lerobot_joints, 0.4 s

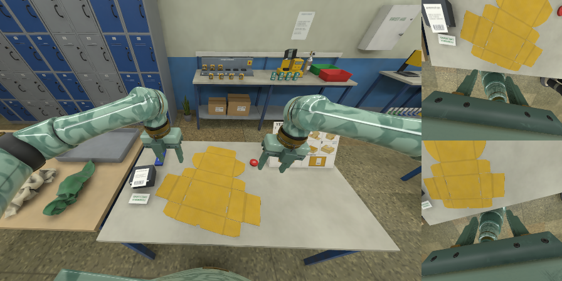R joints 89 45 -89 113 122 -103 101, 407 -166 1171, 0 9 -100, -1 -100 -9, 62. L joints 75 44 -71 112 124 -119 105, 412 175 1172, 0 -8 -100, -1 -100 8, 60. Torso joints 507. Base. Head 5 43. Camera 106 8 1551, 73 7 -68, 9 -100 0
{"right_j1.pos": 88.9, "right_j2.pos": 44.9, "right_j3.pos": -88.6, "right_j4.pos": 112.8, "right_j5.pos": 122.3, "right_j6.pos": -103.2, "right_j7.pos": 100.7, "right_grip.pos": 56, "left_j1.pos": 75.3, "left_j2.pos": 44.0, "left_j3.pos": -71.4, "left_j4.pos": 112.1, "left_j5.pos": 123.7, "left_j6.pos": -118.8, "left_j7.pos": 105.2, "left_grip.pos": 55, "t1.pos": 507.3, "forward.pos": 0.0, "left.pos": 0.0, "turn_left.pos": 0.0, "pan.pos": 5.3, "tilt.pos": 42.5}

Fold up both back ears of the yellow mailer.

{"right_j1.pos": 91.9, "right_j2.pos": 45.3, "right_j3.pos": -90.3, "right_j4.pos": 114.1, "right_j5.pos": 123.0, "right_j6.pos": -102.1, "right_j7.pos": 101.1, "right_grip.pos": 56, "left_j1.pos": 79.5, "left_j2.pos": 45.2, "left_j3.pos": -74.7, "left_j4.pos": 113.6, "left_j5.pos": 124.2, "left_j6.pos": -115.9, "left_j7.pos": 104.7, "left_grip.pos": 55, "t1.pos": 462.8, "forward.pos": 0.0, "left.pos": -0.1, "turn_left.pos": 0.0, "pan.pos": 5.2, "tilt.pos": 42.5}
